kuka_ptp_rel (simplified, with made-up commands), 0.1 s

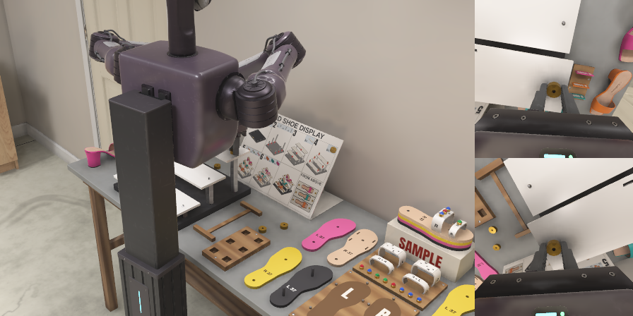R joints 102 -16 -124 78 -56 18 -145, 424 120 199, 0 0 -100, 48 88 0, 25. L joints 82 69 -97 85 -75 -2 102, 471 436 199, 0 -1 -100, 8 100 -1, 25. Torso joints 879. Base. Camera -952 -948 1106, 70 53 -48, 61 -79 1

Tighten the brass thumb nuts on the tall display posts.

R: PTP_REL {A1 -0.84, A2 0.45, A3 1.03, A4 -0.33, A5 -1.37, A6 -0.78, A7 4.82}
R: GRIP(14.2)
L: PTP_REL {A1 0.24, A2 0.07, A3 -0.22, A4 0.07, A5 -0.05, A6 0.13, A7 -4.96}
L: GRIP(14.2)
